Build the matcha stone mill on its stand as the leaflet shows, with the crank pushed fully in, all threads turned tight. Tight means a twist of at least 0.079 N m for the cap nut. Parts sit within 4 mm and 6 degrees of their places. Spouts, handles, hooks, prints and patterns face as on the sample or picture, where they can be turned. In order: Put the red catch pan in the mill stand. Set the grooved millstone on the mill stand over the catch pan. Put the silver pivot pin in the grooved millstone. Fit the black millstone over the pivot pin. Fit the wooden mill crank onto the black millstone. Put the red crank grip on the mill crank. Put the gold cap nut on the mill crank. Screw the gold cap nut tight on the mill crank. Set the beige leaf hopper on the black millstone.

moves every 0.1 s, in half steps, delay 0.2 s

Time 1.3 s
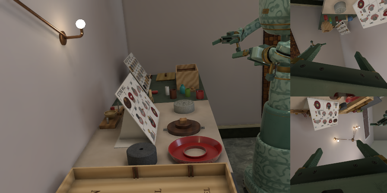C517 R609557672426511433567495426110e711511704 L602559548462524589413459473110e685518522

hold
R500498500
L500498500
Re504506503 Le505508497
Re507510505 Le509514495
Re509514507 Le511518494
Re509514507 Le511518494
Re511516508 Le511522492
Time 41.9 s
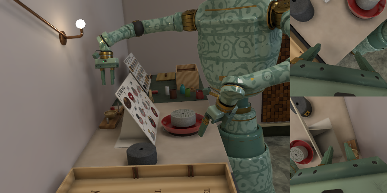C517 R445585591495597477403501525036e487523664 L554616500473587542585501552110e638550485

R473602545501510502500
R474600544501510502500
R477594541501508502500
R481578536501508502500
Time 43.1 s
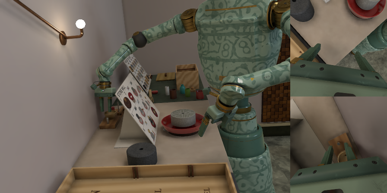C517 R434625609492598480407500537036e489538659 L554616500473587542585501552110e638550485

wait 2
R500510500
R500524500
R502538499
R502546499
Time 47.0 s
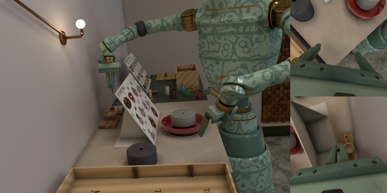C517 R447589607497598479400499509010e492524674 L554616500473587542585501552110e638550485

R540394497499474498500
R544408493500474497500
R552432487502474499500
R563472477502474499500
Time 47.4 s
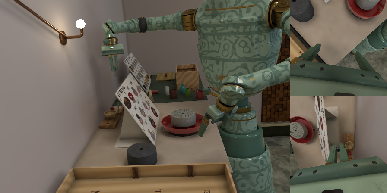C517 R455566606501598478400499491010e494519679 L554616500473587542585501552110e638550485

R574510470499474498500
R582540463499474498500
R585558461500472500500e495504494
R588564458500472500500
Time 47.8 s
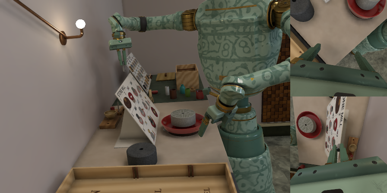C517 R469563601505598479404499473010e494518679 L554616500473587542585501552110e638550485

R588562458500474500500
R589564459500474497500
R586564459499474498500
R588566461500474500500
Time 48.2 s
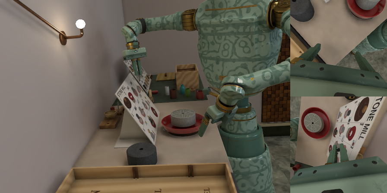C517 R487577592508598481411499455010e492520675 L554616500473587542585501552110e638550485

R589566465500476500500
R589564471499478498500
R590566475499482498500
R589568481500484500500
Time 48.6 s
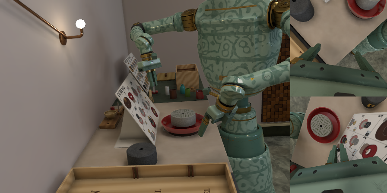C517 R505591584512598484421500439010e488526666 L554616500473587542585501552110e638550485

R590570485500486500500
R586564486498488501500
R579560487498488501500
R560546490500490500500e506536458
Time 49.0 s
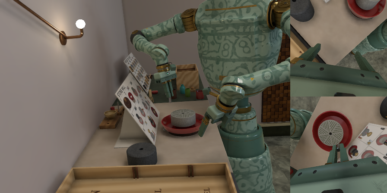C517 R524606580514598485428500431010e487536655 L554616500473587542585501552110e638550485

R542532493500494500500e505524469
R521516497
hold
R501498502
